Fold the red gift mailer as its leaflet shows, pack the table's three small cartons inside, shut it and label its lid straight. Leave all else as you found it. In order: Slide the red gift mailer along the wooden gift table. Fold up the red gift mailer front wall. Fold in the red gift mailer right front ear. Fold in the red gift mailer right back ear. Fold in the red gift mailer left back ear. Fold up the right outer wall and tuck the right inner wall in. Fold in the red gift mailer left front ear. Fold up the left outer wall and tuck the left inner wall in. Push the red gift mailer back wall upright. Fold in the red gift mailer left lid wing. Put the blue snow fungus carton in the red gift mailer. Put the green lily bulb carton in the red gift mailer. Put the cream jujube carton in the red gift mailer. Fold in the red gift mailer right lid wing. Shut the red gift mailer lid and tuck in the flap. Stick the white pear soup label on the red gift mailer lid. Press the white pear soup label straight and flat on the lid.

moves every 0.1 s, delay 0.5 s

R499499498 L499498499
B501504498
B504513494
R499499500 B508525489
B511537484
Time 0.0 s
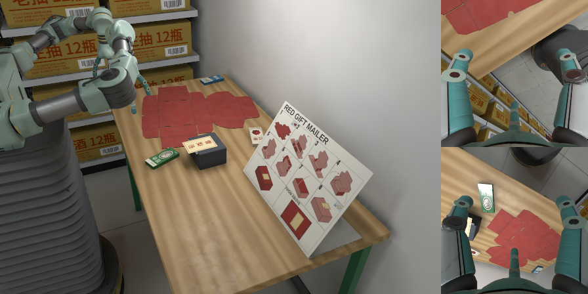C536 R420652536500600500467500594142t500418647i571541647m429541647e430607468 L384660607500600500533500406142t500582647i571459647m429459647e322619635

B514548479
B517555476
B518558475
B518557475
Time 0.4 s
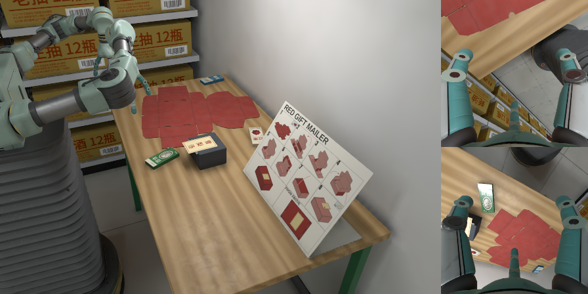C536 R420652537500600500468500595142t500418647i571541647m429541647e429607469 L385659608500600500532500405142t500582647i571459647m429459647e323619637

L500498496 B517553476
B515547479
B511538483
B508527488
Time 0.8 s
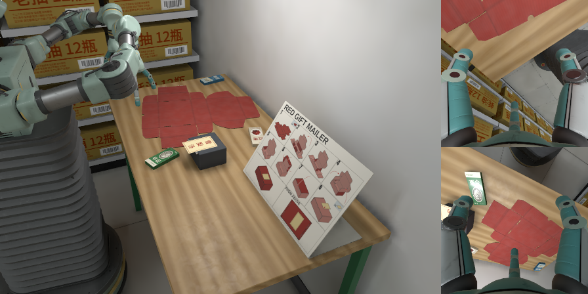C536 R422652553500600500473500596142t500418647i571541647m429541647e427607482 L391660626500600500527500404142t500582647i571459647m429459647e330619655

B504513494
L498497496
hold
hold
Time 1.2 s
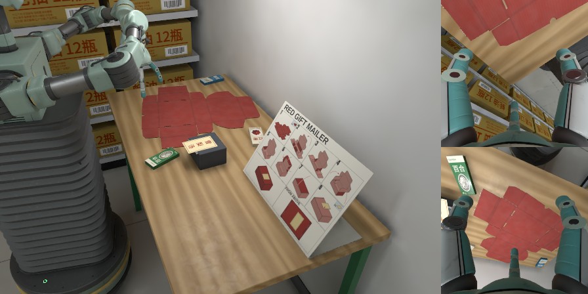C536 R425652568500600500480500598142t500418647i571541647m429541647e426607497 L399660643500600500520500402142t500582647i571459647m429459647e341619677

hold
hold
hold
hold
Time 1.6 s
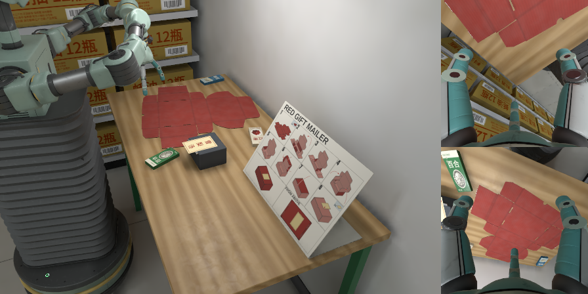C536 R426652571500600500481500598142t500418647i571541647m429541647e426607501 L401660647500600500519500402142t500582647i571459647m429459647e345619684

hold
R499499497 L499498497
R499502499 L499501499
R499508500e500509503 L499508500e501510500
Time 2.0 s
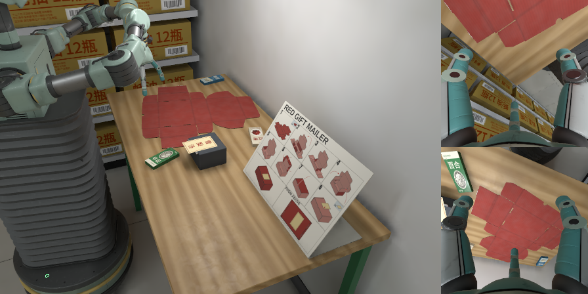C536 R426652571500600500481500598142t500418647i571541647m429541647e426607502 L401660647500600500519500402142t500582647i571459647m429459647e344619684

R499516500e500518502 L499517500e501518500
R499526499e500527501 L499526499e502526500
R499531498e500532501 L499530498e502530500
R499531498e500532501 L499530498e502531500
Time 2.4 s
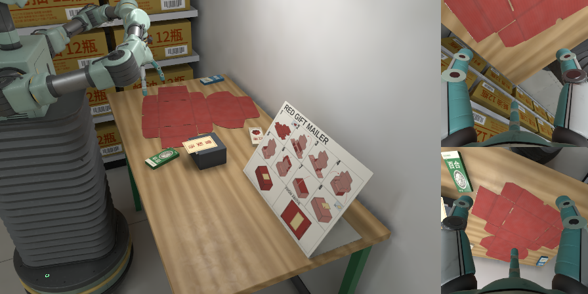C536 R426652571500600500481500598142t500418647i571541647m429541647e426607502 L401660647500600500519500402142t500582647i571459647m429459647e344619684

R499530498e500531501 L499529499e502531500
R499528499e500530502 L499528499e501530500
R499527499e500529502 L499527499e502529500
R499525499e500527502 L499525499e502527499
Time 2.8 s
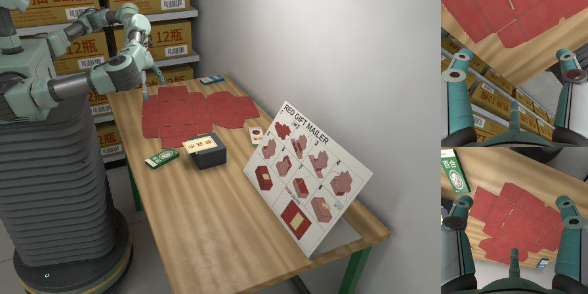C536 R426657571500600500481500598142t500418647i571541647m429541647e426611502 L401665647500600500519500402142t500582647i571459647m429459647e344623684

R499524499e500527502 L499524499e502527499
R499521499e499524502 L499521499e502525499
R499515499e499519502 L499515499e503520499
hold
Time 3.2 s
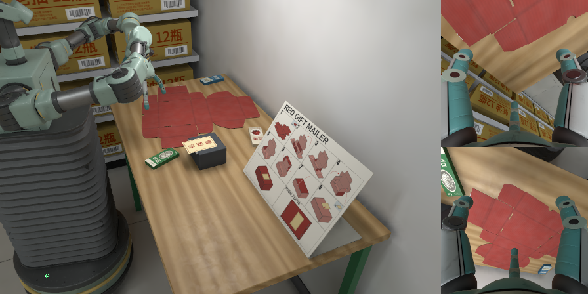C536 R426668571500600500481500598142t500418647i571541647m429541647e426621502 L401676647500600500519500402142t500582647i571459647m429459647e344633684

hold
hold
hold
hold
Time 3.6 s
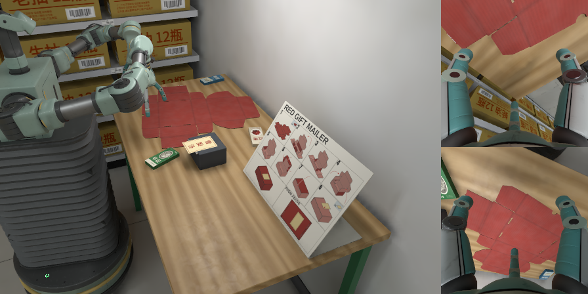C536 R426676571500600500481500598142t500418647i571541647m429541647e426630502 L401684647500600500519500402142t500582647i571459647m429459647e344642684

R498500498498492499500t500502501i497498501m503498501 L511500494500492500500
R497500497496485497500t500508503i490494504m510494504 L522501490500484500500
R496500496494479496500t500504501i497498501m503498501 L534502486500478500500
R496500495494476496500t500510503i487493504m513493504 L538502484500475500500
R496500495493475496500t500498498i503502498m497502498 L541501483500474500500
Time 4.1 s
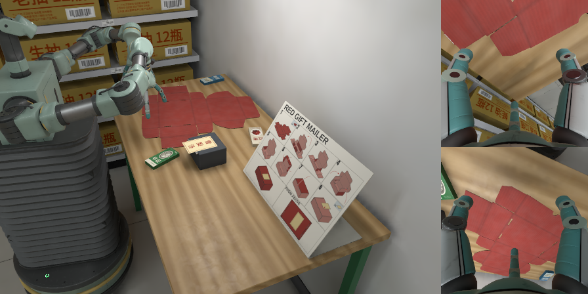C536 R426677571500600500481500598142t500418647i571541647m429541647e426632502 L401686647500600500519500402142t500582647i571459647m429459647e344644684

R496500495493475496500t500500498i501501498m499501498 L542500482500474500500
R496499496493476496500t500498497 L543499482501474499500
R495499496494476496500t500503499i501500498m499500498 L544499482501475499500
R495499495494476496500t500505500i499499499m501499499 L544499482501475499500
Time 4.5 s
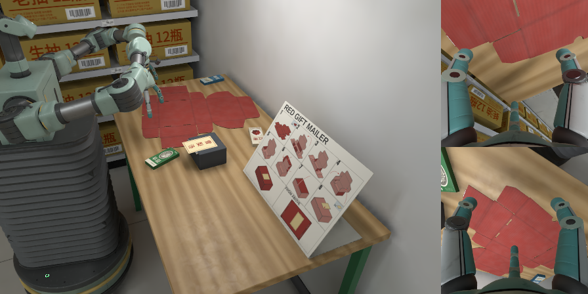C536 R426678571503600496467505594135t500424649i565537649m435537649e425630503 L408686644500600500534500406142t500582647i571459647m429459647e350645682

R495500495494475496500t500506500i498499499m502498499 L544499482500475500500
R496500495493475496500i497498500m503498500 L543500482500474500500
R496500496493476496500i496498500m504498500 L542500482500474500500
R495500496493476496500t500501500i496498500m504498500 L540501483501474499500
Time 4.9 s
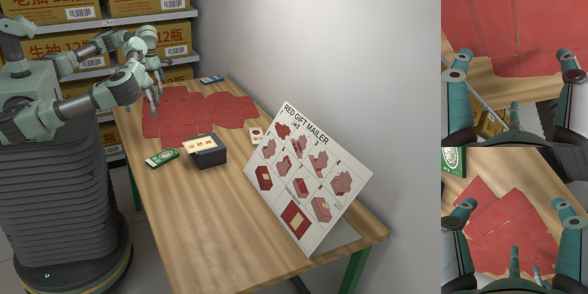C536 R425678569509599490443514581134t500425647i565538648m435538648e424626505 L422687639499600500560500420142t500582647i571459647m429459647e363645676

R495500495493476496500t500505500i496498500m504498500 L538501484501475499500
R495500495494475496500t500502500i496498500m504498500 L536502485501475499500
R496499495494475496500t500505500i496498500m504498500 L534503486500475499500
R496499495494476496500t500501500i496498500m504498500 L530505487500474499500
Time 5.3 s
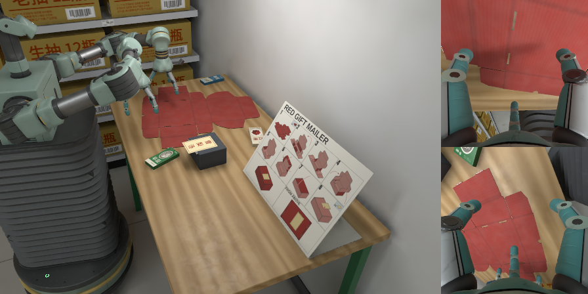C536 R424678568517598486424522561125t500431647i562536647m438536647e422621506 L436687634499600500580500439142t500582647i571459647m429459647e375645667

R496499495494476496500t500505500i496498500m504498500 L527507488500474499500
R495500495493476495500t500502500i496498500m504498500 L522509490501474500500e518501474
R495500495493476495500t500506500i496498500m504498500 L518511491501475500500e515503477
R495500495493475496500t500507500i496497500m504498500 L513513493500475500500e511505483
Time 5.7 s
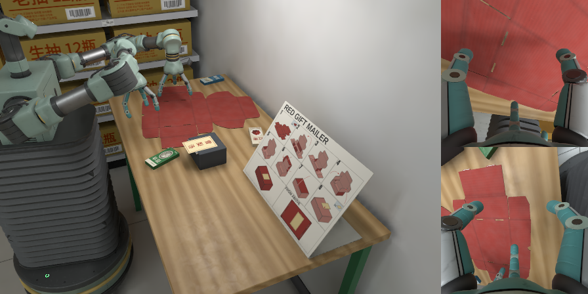C536 R423679567525596485412529537116t500434647i558533647m442533647e420618507 L449688629499600500593501464142t500582647i571459647m429459647e385645658

R496499495494476496500t500506500i496497500m504498500 L509514496500476499500
R496499494494476496500t500506500i496497500m504497500 L504510497500483499500
R496500494494476496500i496498500m504497500 L501506498
R495500495493475496500t500500499i496498500m504497500
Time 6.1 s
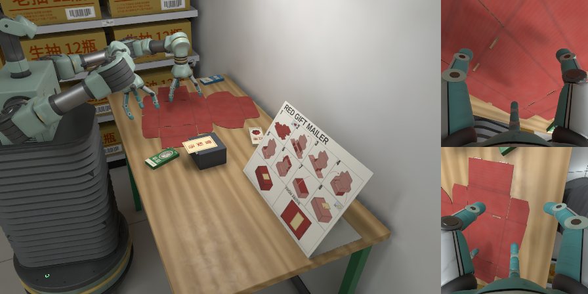C536 R422679566533593486407535510107t500438647i553531647m447531647e419614506 L457691626499600500600501492142t500582647i571459647m429459647e392646649

R495500495493475496500t500503500i496498500m504498500 L499499499500499500500
R496500495493475496500t500501500i496498500m504498500
R496500494494476496500t500506500i496498500m504498500
R496500494494476496500i496497500m504498500
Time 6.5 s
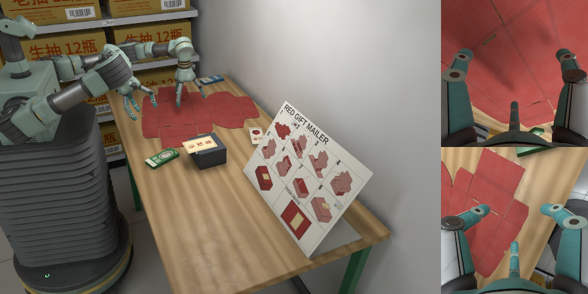C536 R421679565540591489409539486096t500445647i549528647m451529647e418612505 L461695625500600500599500514142t500582647i571459647m429459647e394648645

R496500494494476496500t500505500i496497500m504498500
R496500494493476496500t500505500i496497500m504498500
R496499494493476496500t500505500i496498500m504497500
R496499495493475496500t500505500i495498500m504497500
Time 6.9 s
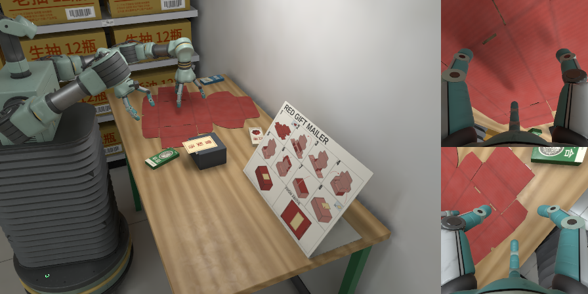C536 R420679563547588495420540456087t500448647i544526647m456526647e417609504 L461695625500600500598500517142t500582647i571459647m429459647e394649645

R496499495494475496500t500505500i495498500m504497500
R496500495494475496500t500505500i496498500m505498500
R496500494494476496500t500505500i496497500m505498500
R497500494493476496500t500505500i496497500m505498500
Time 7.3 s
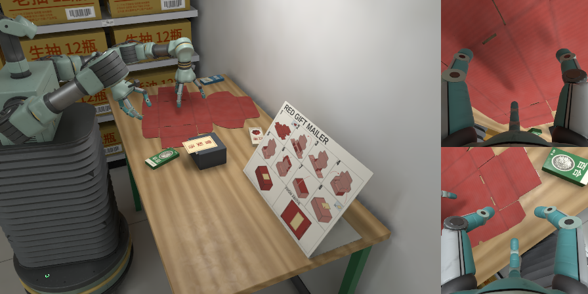C536 R420679562551586501434540436077t500453647i541523647m459524647e416607501 L461695625500600500598500517142t500582647i571459647m429459647e394649645

R496500494493476496500t500504499i495497499m505497499
R496499494493476496500t500513497i483490495m517490495
R496499495494477496500t500502500i497499500m503498500
R497499496496483497500t500511498i487493496m513492496
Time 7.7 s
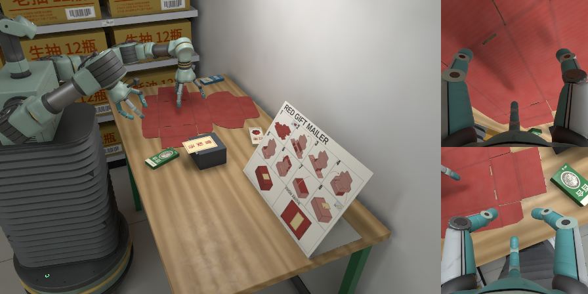C536 R419680561554584510459537417065t500460647i535521647m465520647e416605497 L461695625500600500598500517142t500582647i571459647m429459647e394649645

Rt500496502i505503502m495503502
hold
hold
Rm496502501
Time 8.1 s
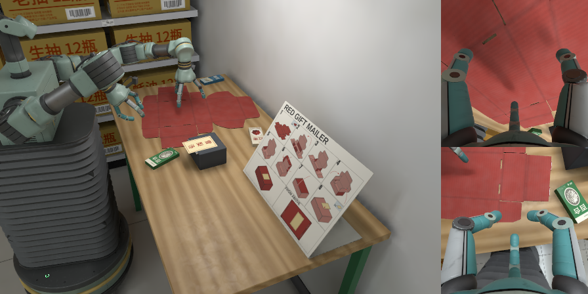C536 R418680560554583517481532407050t500467646i529516646m471517646e415604492 L461695625500600500598500517142t500582647i571459647m429459647e394649645

hold
hold
hold
R499498499 L498497498
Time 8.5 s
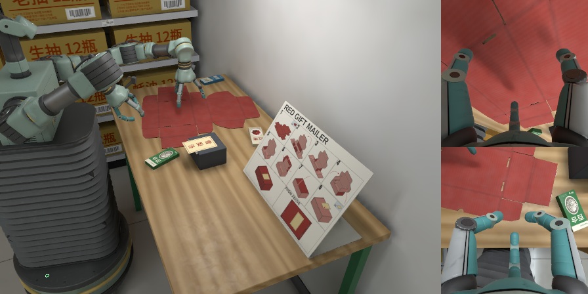C536 R417680559553582522496529404046t500468647i526515646m474515646e415604488 L461695625500600500598500517142t500582647i571459647m429459647e394649645

hold
hold
L498498499
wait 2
L499508499
L499517499
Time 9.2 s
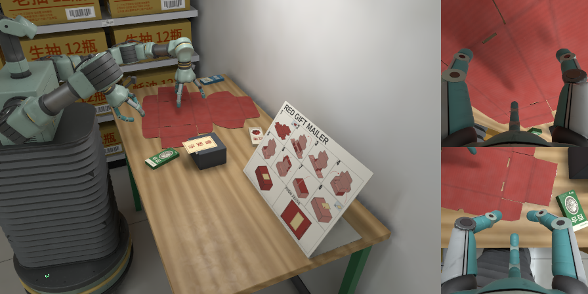C536 R417680559553582522496529404050t500467647i528516646m472516646e415604488 L461695625500600500598500517142t500582647i571459647m429459647e394649645

L499525499
R499499499 L499526500
L498521500
L498516499
L498511499
L499509499
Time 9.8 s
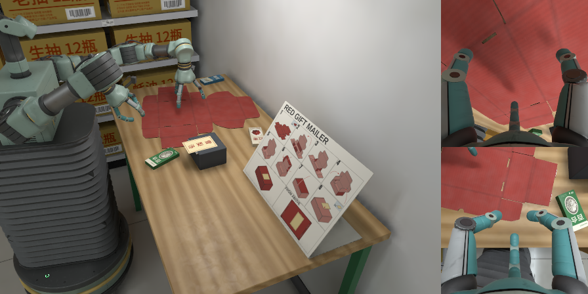C536 R417680559553582522496529404050t500467647i528516646m472516646e415604488 L461697625500600500598500517142t500582647i571459647m429459647e394650645

hold
hold
L499506500
hold
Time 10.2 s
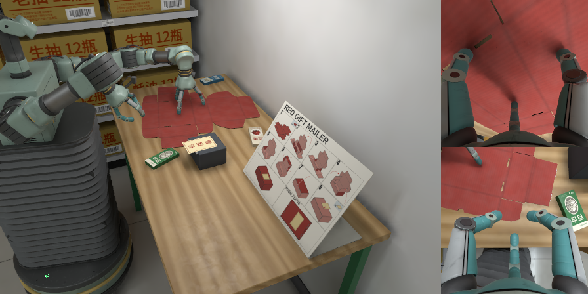C536 R417680559553582522496529404050t500467647i528516646m472516646e415604488 L460705625500600500598500517142t500582647i571459647m429459647e394655646

Li498501501
hold
B496500500
B486501500
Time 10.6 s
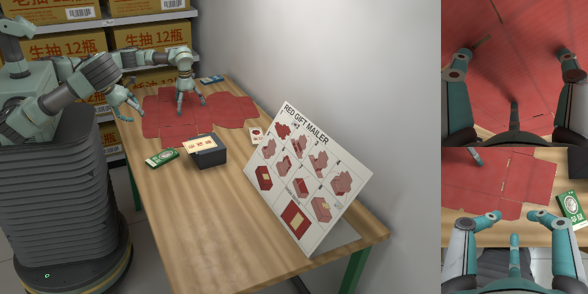C536 R417679559553582522496529404050t500467647i528516646m472516646e415604488 L460706625500600500598500518142t500582646i572459646m429459646e394656646

Li498502501m501501500 B470502500
Lt500498501m501500501 B456502500
Li497500501 B445502500
Lt500496502i497499501m502498501 B440502500
B440503500
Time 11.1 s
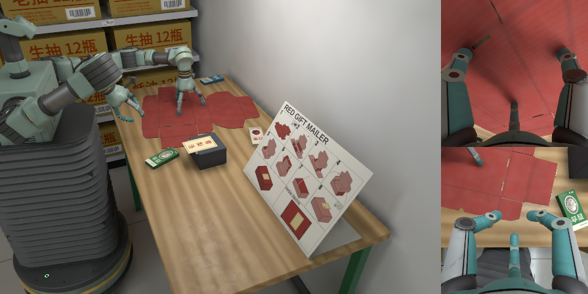C536 R417680559553582522496529404050t500467647i528516646m472516646e415604488 L460706625500600500598500517142t500583646i572459646m428459646e393656646

R502500500 Lt500496501i497499501 B446503500
Lt500496501m502498500 B456502500
Li497499501m502497500 B470501500
B486501500
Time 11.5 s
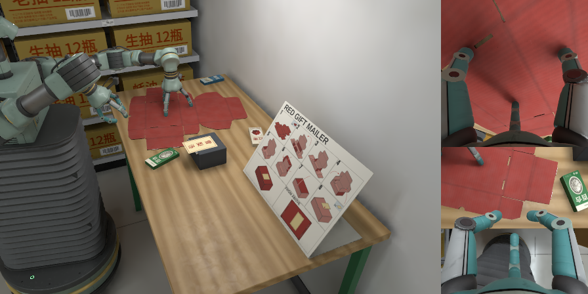C536 R398679556553582522496529404050t500467647i528516646m472516646e399604486 L441705622500600500598500517142t500584646i571460646m428461647e378655644

Lm502498500
hold
Lt500498501i497501502
Lm502501501
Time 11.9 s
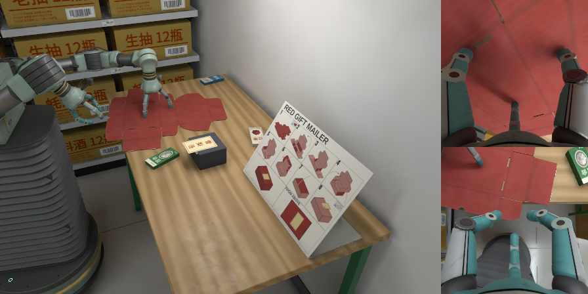C536 R376679553553582522496529404050t500467647i528516646m472516646e377604483 L420705619500600500598500517142t500582646i571459646m428460647e356656640

Li496503502m502502501
Lt500500501i496504502m502503501
hold
hold
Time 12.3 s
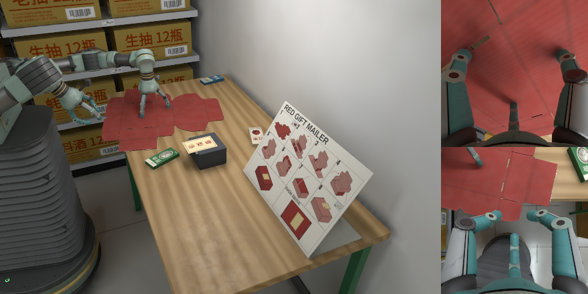C536 R376680553553582522495529404050t500467647i528516646m472516646e373604482 L419706619501600500598499517142t500580647i572457646m429456646e352656640

Lt500499500i496503502m502502502
hold
Lm502503502
hold
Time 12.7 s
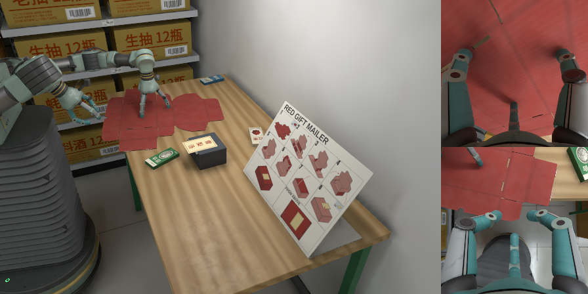C536 R375679553553582522496529404050t500467647i528516646m472516646e373604482 L419705619501600500598499517142t500581647i572458646m429458646e352656640

Lt500499500m503503501
L499501500500500500500i495503502
L499504500t500499500
L497507499500499500500i495503502
L493507498500497500500
L484507497500494500500
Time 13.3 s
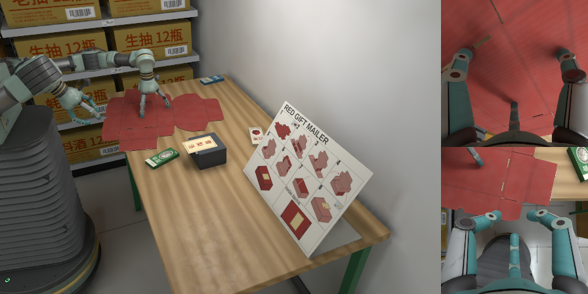C536 R375679553553582522496529404050t500467647i528516646m472516646e373604482 L419705619500600500598500517142t500582647i572459646m429459647e352656640

L474508494500490500500
L464508492500486500500
L458508491500484500500i494500502
L458508491500484500500t500498501i493499502e479513525
L464508492500486500500i493498502e483509520
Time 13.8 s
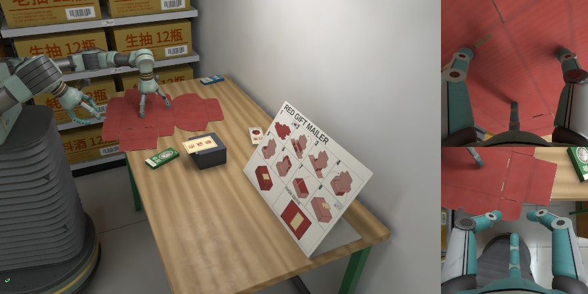C536 R375679553553582522496529404050t500467647i528516646m472516646e373604482 L418705618500600500598500518142t500582646i572460646m429459646e352656640

L473508494500490500500m503500502e487509514
Li493497502
hold
hold
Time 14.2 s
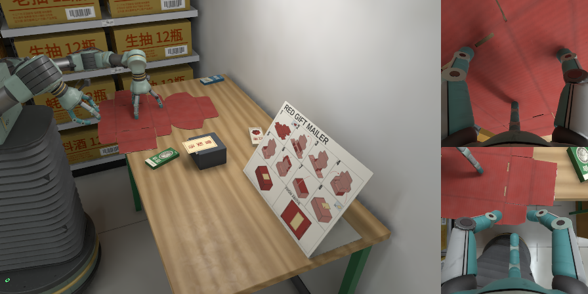C536 R375679553553582522496529404050t500467647i528516646m472516646e373604482 L410705616500600500596500529142t500583646i572462647m429460646e347658646

Li494498501m504500501
hold
Lt500499501i494497501m505500501
R498501502
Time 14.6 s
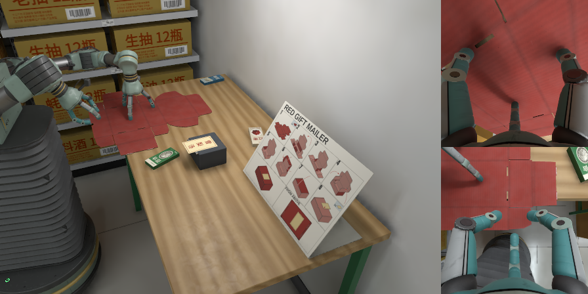C536 R375679553553582522496529404050t500467647i528516646m472516646e373604482 L401705614500600500591500541142t500582646i571461647m428460647e343659652

R491511511 L497509500500499500500i494497502
R483523523 L497510500m505500502
R474534534 L497511500
R469539540500499500500 L497512500m505500502
R466542543 L496514500
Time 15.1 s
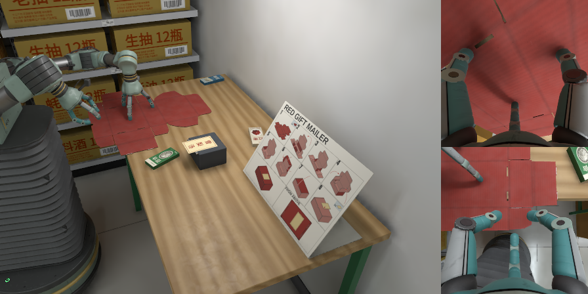C536 R375679553553582522496529404050t500467647i528516646m472516646e373604482 L401705614500600500591500541142t500582647i571460646m428460646e343659652

R468544544 L496515500
R476544542 L496516500
R488542539 L496517500t500500499i493497502m506500502
R504530530
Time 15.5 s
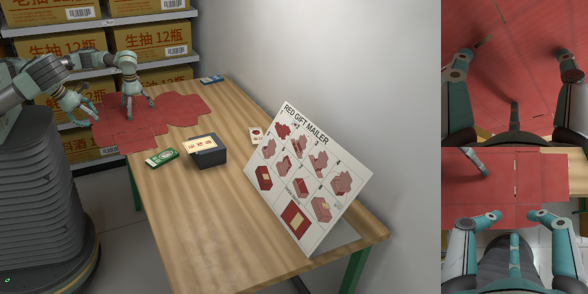C536 R370687560553582522496529404050t500467647i528516646m472516646e374607492 L401705614500600500591499541142t500581647i571459647m428459646e343659652

R516516521
R522501514 Li493497501
R522491509
R516480506500499500500 Lm506501502
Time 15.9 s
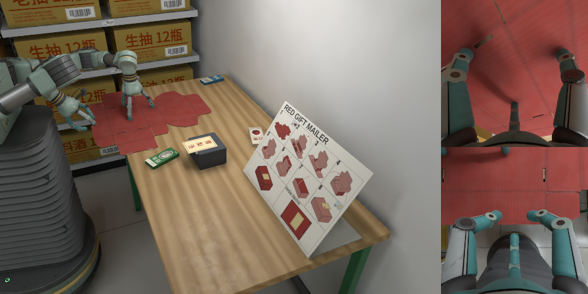C536 R361701573553582522496529404050t500467647i528516646m472516646e373616516 L401705614500600500591499541142t500581647i571459647m428459646e343659652

R512471505t500501500
R511466505t500504499i496497499m506497499 Lt500500501
R514465506t500510497i489494497m515492496 Li493497502
R519468508501500499500t500518494i479488491m527485490 Lm507501502
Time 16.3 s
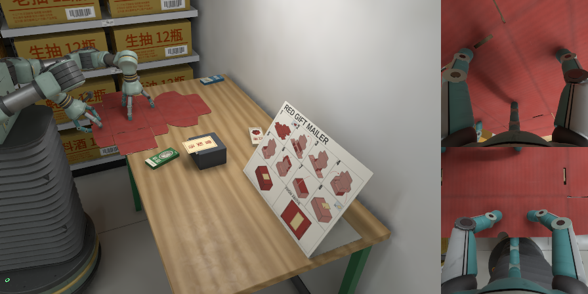C536 R365706581553582522496529404050t500467647i528516646m472516646e373623522 L401706614500600500591500541142t500582646i571459647m428459646e343659651

R524472510501500498500t500518493i478488489m531482486
R530480512502500496500t500517492i478487487m533481482
R532488514503500495500t500509495i489493493m523487486
R532498513503500494500t500504498i495497498m518490489 Lt500501500i492496503
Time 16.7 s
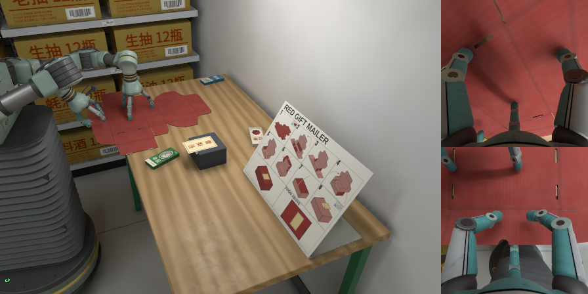C536 R368700582552582523497528404052t500468647i528516646m466519647e374619518 L401706614500600500591500541142t500582646i571459646m428459646e343659652

R532506513503500493500t500498501i499501500m513493493 Lm508501503
R530512513503500493500t500495502i501504501m509495496
R526517512503500494500t500493502i504508503m505498500
R520519509502500495500t500503500i499504502m510495499
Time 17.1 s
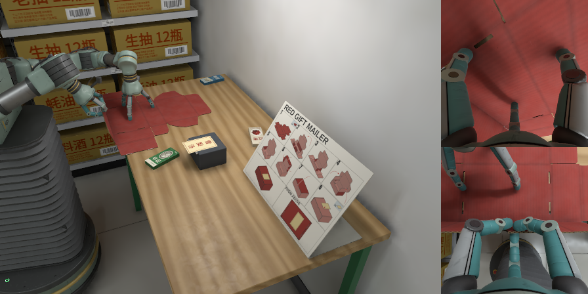C536 R376691585554581523498529404006t500490638i505502636m485508642e373615515 L401706614501600500591499541142t500582647i571459646m428459646e343659652

R515519506t500504501i496502501 Li492496501m508501503
R512517504t500506499i493500498m507495499 L496517500t500500499
R511519504t500505499i492499498m504497501
R510517503t500502500i494501499m501499503
